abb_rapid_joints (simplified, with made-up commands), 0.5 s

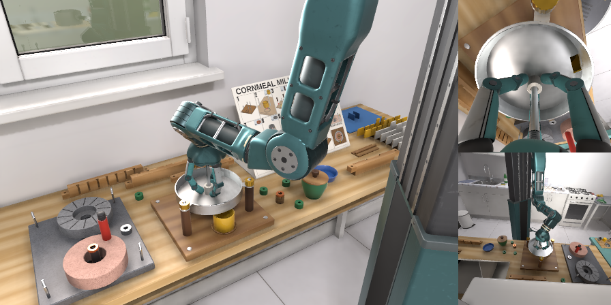R joints 27 3 93 -39 -87 -103, 343 -211 74, 0 0 -100, 26 97 0, 25, tips 0 -21 152, 18 10 152, -17 10 152. Torso joints 819. Base. Camera 140 552 633, 16 -85 -50, -98 -18 -2
MoveAbsJ [27.0,2.7,92.9,-38.9,-86.6,-102.7], v10, fine, tool0;
g_MoveTo 24.6;
Set_thumb [0.0,-21.2,151.6];
Set_index [18.0,10.4,151.9];
Set_middle [-17.2,9.9,151.9];
Set_torso [818.9];
Set_base [0.0,0.0,0.0];

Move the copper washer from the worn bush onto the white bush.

MoveAbsJ [27.1,2.9,101.8,-38.8,-93.4,-108.8], v100, fine, tool0;
g_MoveTo 32.2;
Set_thumb [0.0,-24.5,151.6];
Set_index [21.1,12.1,151.9];
Set_middle [-20.5,11.9,152.0];
